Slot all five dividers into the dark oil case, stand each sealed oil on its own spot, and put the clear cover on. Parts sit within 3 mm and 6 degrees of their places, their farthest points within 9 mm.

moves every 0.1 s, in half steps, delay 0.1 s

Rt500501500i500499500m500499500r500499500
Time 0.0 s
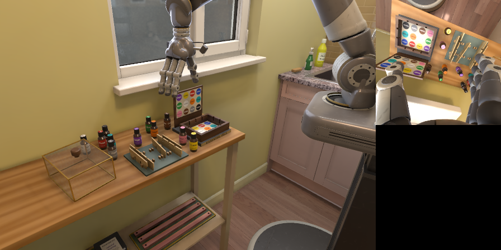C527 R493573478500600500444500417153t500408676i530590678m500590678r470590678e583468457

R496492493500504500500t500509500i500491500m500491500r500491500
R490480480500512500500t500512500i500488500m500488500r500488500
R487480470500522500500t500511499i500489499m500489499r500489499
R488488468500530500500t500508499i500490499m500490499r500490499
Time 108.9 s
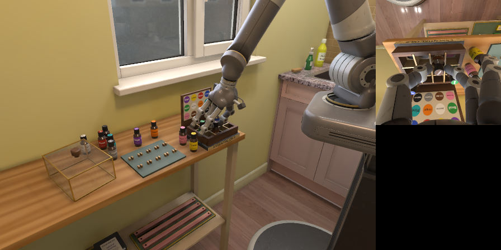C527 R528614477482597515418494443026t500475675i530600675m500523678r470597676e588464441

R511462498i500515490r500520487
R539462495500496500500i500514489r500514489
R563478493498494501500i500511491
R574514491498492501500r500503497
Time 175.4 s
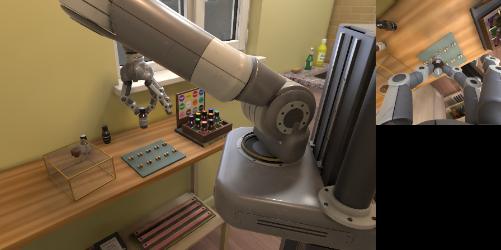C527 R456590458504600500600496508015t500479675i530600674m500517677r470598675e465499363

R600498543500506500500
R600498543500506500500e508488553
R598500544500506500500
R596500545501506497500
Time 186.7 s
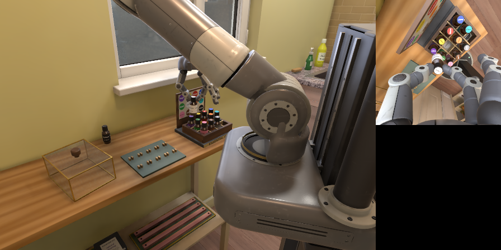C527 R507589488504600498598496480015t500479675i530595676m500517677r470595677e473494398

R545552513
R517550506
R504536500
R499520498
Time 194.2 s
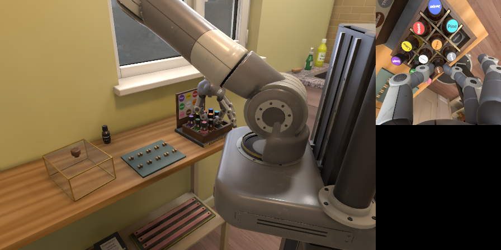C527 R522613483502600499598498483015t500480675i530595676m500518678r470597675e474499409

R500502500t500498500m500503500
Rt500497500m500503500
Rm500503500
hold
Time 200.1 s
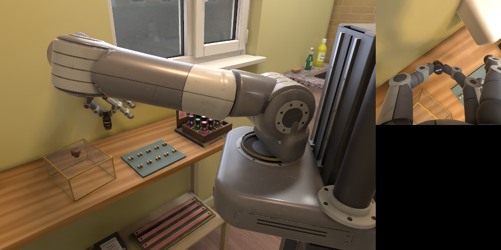C527 R415601475504594534600495502015t500480675i530606671m500518678r470606671e453525361

R594450502499468498500i500495502r500495502
R603464504499468498500
R604474506499466498500i500497501r500497501e547416505
R606484507499468498500i500496501r500496501
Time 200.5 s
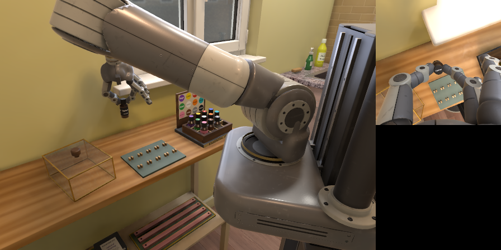C527 R437587476494594534595496530015t500480675i530598675m500518678r470598675e462504358

R608490506499468498500
R608492506500468500500
R608496506500468500500
R607498504499466498500
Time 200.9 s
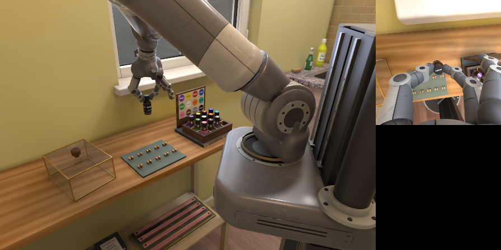C527 R461584477485594531585496553015t500480675i530594676m500518678r470594676e476485363

R606500507501466497500
R607498508499468498500
R608498506499468498500e582452556
R607498508500468500500e579462555
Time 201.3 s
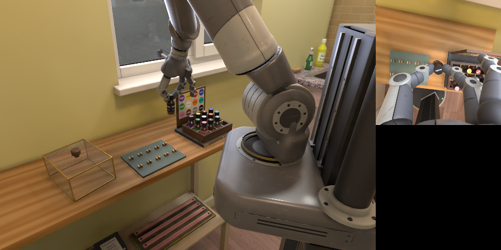C527 R485584478478594526568496573015t500480675i530594676m500518678r470594676e495469375

R606500514499468498500e569474557
R606500518499466498500e533496560
R604498527499466498500e498514567
R593500535499468498500e480528577
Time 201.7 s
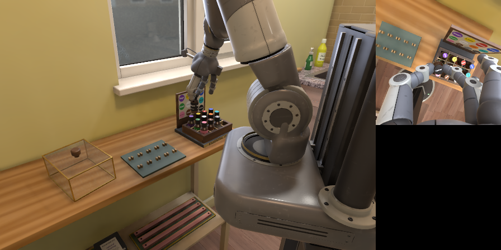C527 R509584481472594520547496588015t500480675i530594676m500518678r470594676e509463388

R586500542500470500500e478538585
R580510545500472500500e478548597
R573526549500472500500e480560607
R559546544501474497500e498556599
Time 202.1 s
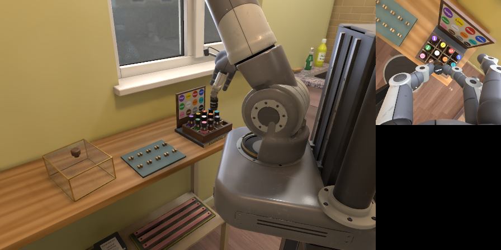C527 R528585489468594512525496597015t500480675i530594676m500518678r470594676e506471407

R539566530502478499500
R523564515502486499500
R509548504502494499500
R500528500
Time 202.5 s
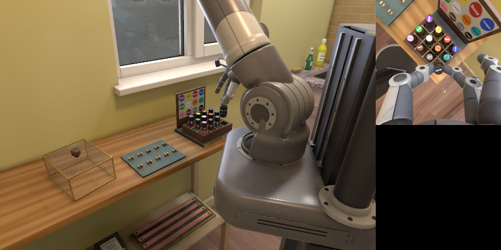C527 R538598496467594506509496600015t500480675i530594676m500518678r470594676e507482426

R499512498
hold
hold
R499504498502500499500
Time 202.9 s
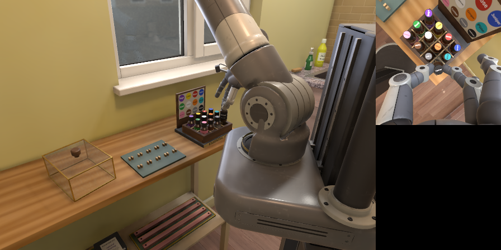C527 R538602496467594507508496600015t500480675i530594676m500518678r470594676e507483428

R499510498
R499522498502500499500
R500532500
R500538500
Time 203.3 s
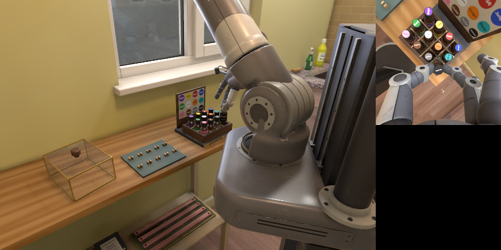C527 R538604496467594508508495600015t500480675i530594676m500518678r470594676e507484428

R500538500
R502528499e493520516
R501518497
R499508498
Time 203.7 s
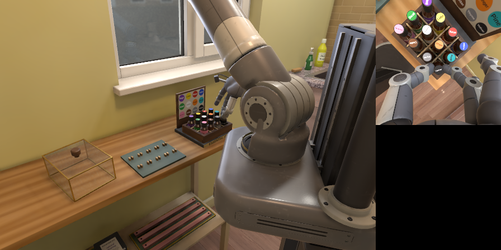C527 R538612496467594508508495600015t500480675i530594676m500518678r470594676e506489433

hold
hold
R500500500t500514495m500478491
Rt500505498m500492497
R500500500t500499500m500501500
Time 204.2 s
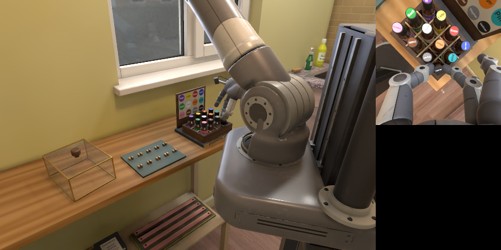C527 R538614496467594508508494600015t500480675i530594676m500518678r470594676e505490433

Rt500498500m500502500
Rt500497500m500503500
Rt500496500m500503500
Rt500496500i500504498m500503500r500504498
Rt500498500i500512495r500511495
R500492500t500494500i500519490m500507500r500519490
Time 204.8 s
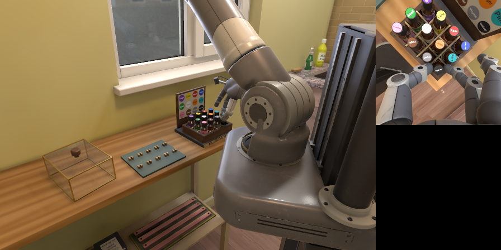C527 R538614496467594508508494600023t500476676i530594676m500522678r470594676e505490433

R500474500t500486500i500516490m500515500r500517490
R496452493t500484500i500516489m500516500r500515490
R486432480500496500500i500512491r500512491
R470434462501492497500i500509493r500509493
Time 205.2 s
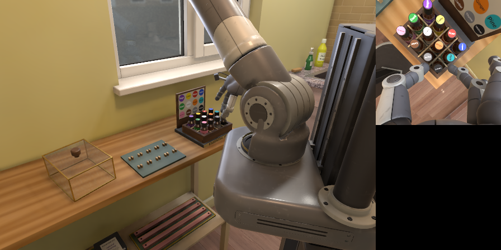C527 R537608495468594508508494600048t500464676i530614665m500535678r470614665e506486430

R453454440500486496500i500505496r500506495e482454418
R441476424499482494500e475460415
R432490421498480492500
R430498425498480492500
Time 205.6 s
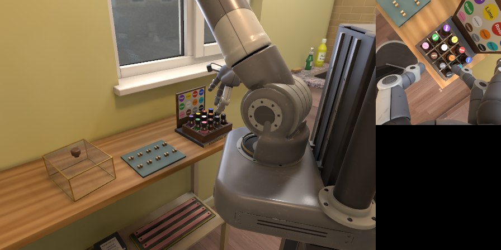C527 R528597483470595506498493600059t500458676i530624657m500540678r470624658e503475412

R424500431499482494500
R416500436499482494500e479486422
R412500443500482493500e476494424
R410502446500482493500e477498430
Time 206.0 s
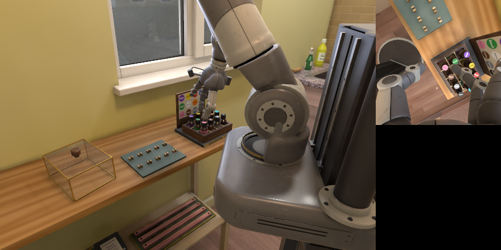C527 R511597468475597502484494599060t500458676i530624657m500540678r470624657e499470394

R409500452501480495500e478502436
R408500455501480495500
R406500456501482495500
R406500456501482495500
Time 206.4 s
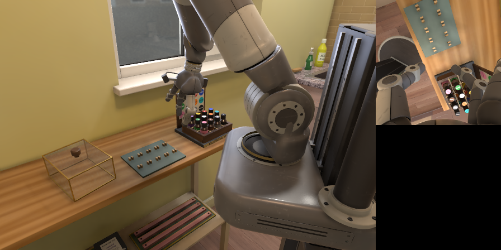C527 R491597457480598500469494595060t500458676i530624657m500540678r470624657e493470378

R406500456501482495500
R408500455501482495500e477518449
R406500456501482495500e475522450
R406500456502482496500e478522455
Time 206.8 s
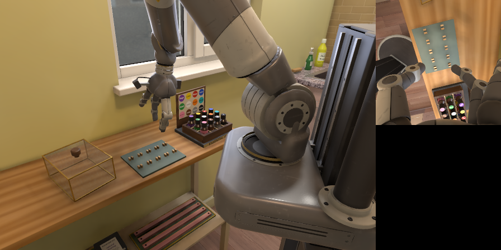C527 R470597447485599499456495590060t500458676i530624657m500540678r470624657e488473366

R408500455502482496500e480522458
R408500455502482496500e479524461
R406500456504482495500
R406500456504480495500
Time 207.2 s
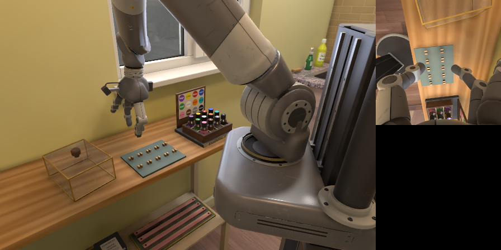C527 R449597437490599499444495583060t500458676i530624657m500540678r470624657e483479356

R406500456504480495500
R409500456502482496500
R408500455503482498500e476534475
R409502456505484497500
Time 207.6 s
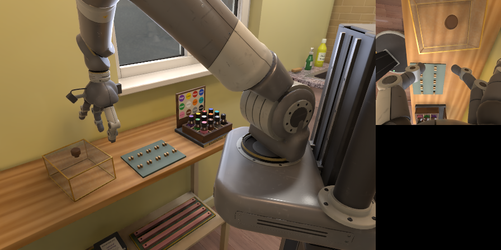C527 R428597427494600501432495573060t500458676i530624657m500540678r470624657e478485350

R414504458503486498500
R431510466502490499500
R457518482
R478518490
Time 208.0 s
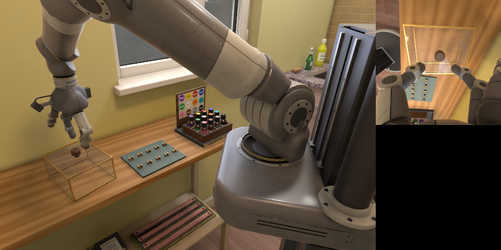C527 R410598418497600503425495566060t500458676i530624657m500540678r470624657e472494346

R492510498
R500502500
hold
hold
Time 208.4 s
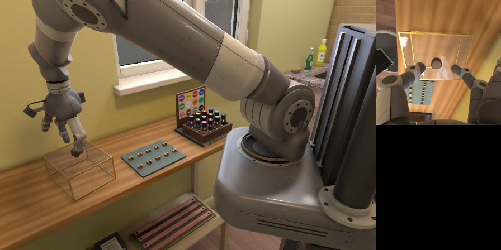C527 R407601417496600503425495566060t500458676i530624657m500540678r470624657e470496346

R500516500t500507500m500492500
R502532499500498500500t500512500m500488500
R502536499t500512500m500488500e488518495
R500530500t500512500m500487500
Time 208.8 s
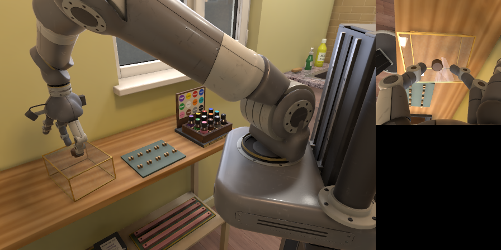C527 R407604417496600503424495565049t500462676i530624657m500534678r470624657e469497346

R500518500t500512500m500487500
Rt500512500m500493500
Rt500499500m500494500
Rt500504498m500492497r500500501
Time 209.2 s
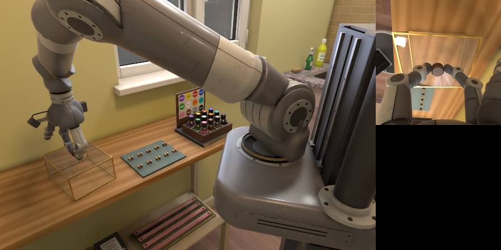C527 R407609416496600503424495565025t500474676i530624657m500522679r470624657e468499345

Rt500511495i500497503m500479491r500494505
Rt500520492i500493506m500470485r500493506
R502496499t500521492i500492507m500468485r500490508
R500480500t500521492i500492507r500494505
